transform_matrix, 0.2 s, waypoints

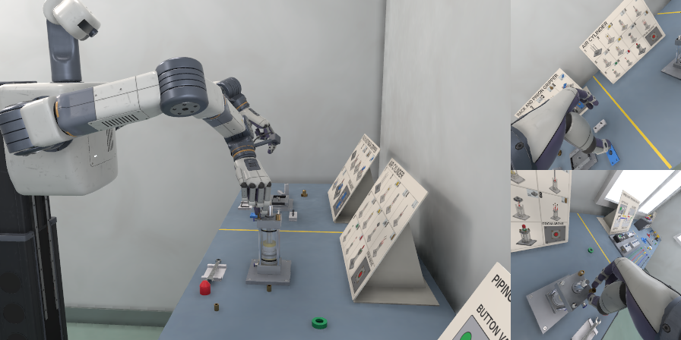R 536 -23 176, 0 0 -100, 48 -88 0, 3, tips 16 34 123, 16 60 125, 6 44 65, -10 42 58, -22 41 53. L 499 371 273, 0 0 -100, -98 17 0, 72, tips 15 -4 124, 23 -90 126, 6 -90 125, -10 -40 66, -21 -39 59. Base. Camera 629 -1146 517, -9 98 -20, 100 9 -1
right matrix: 0.879 0.477 -0.001 0.536 0.477 -0.879 0.003 -0.023 0.001 -0.003 -1.000 0.176; gripper: 0.003; thumb: 0.016 0.034 0.123; index: 0.016 0.060 0.125; middle: 0.006 0.044 0.065; ring: -0.010 0.042 0.058; little: -0.022 0.041 0.053
left matrix: -0.173 -0.985 0.003 0.499 -0.985 0.173 -0.001 0.371 0.000 -0.003 -1.000 0.273; gripper: 0.072; thumb: 0.015 -0.004 0.124; index: 0.023 -0.090 0.126; middle: 0.006 -0.090 0.125; ring: -0.010 -0.040 0.066; little: -0.021 -0.039 0.059
base: 0.000 0.000 0.000

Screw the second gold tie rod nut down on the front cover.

right matrix: 0.552 0.834 -0.003 0.537 0.834 -0.552 0.002 -0.023 0.001 -0.003 -1.000 0.175; index: 0.016 0.060 0.124; middle: 0.006 0.044 0.066; ring: -0.010 0.042 0.057; little: -0.021 0.041 0.053
left matrix: -0.173 -0.985 0.003 0.500 -0.985 0.173 0.000 0.370 -0.001 -0.003 -1.000 0.272; thumb: 0.015 -0.003 0.124; index: 0.024 -0.091 0.126; middle: 0.006 -0.091 0.125; little: -0.021 -0.039 0.058
